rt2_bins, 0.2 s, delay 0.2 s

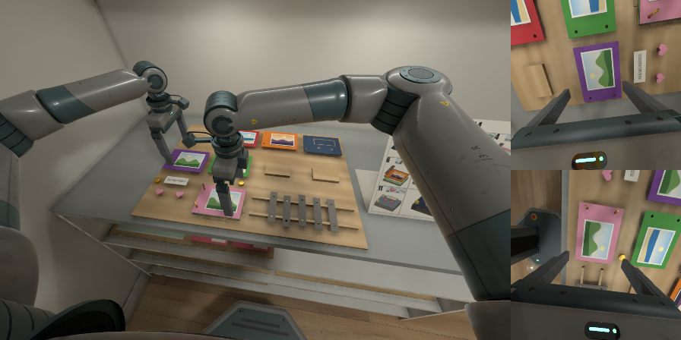R 454 125 74, 1 0 -100, 100 -1 1, 128. L 625 380 63, 0 0 -100, -100 0 0, 128. Base. Head 9 47. Camera 135 14 529, 67 10 -73, 15 -99 0

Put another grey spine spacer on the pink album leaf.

0 128 101 126 129 129 130 0 128 128 128 128 128 128 0 128 128 128 128 128
